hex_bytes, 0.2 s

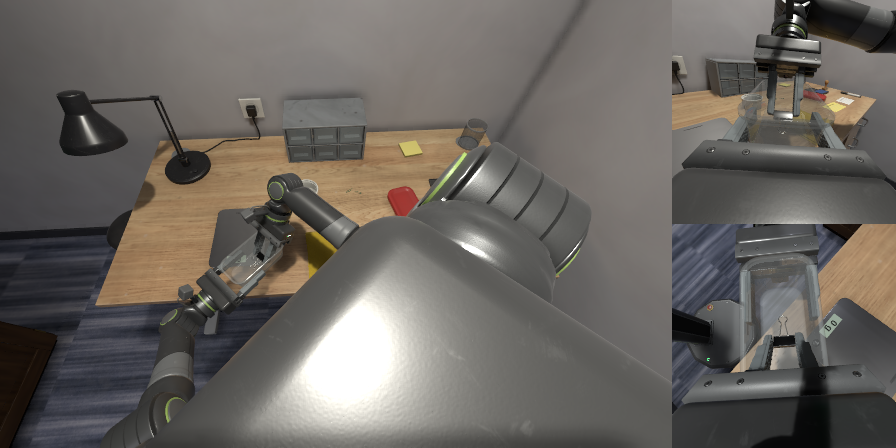R -198 684 333, -38 82 -43, -75 0 66, 31. L -226 681 301, 66 0 75, 75 0 -66, 77. Camera 1547, 0 85 53, 100 0 0

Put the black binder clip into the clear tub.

800800800800800800941800800800800800800A2C
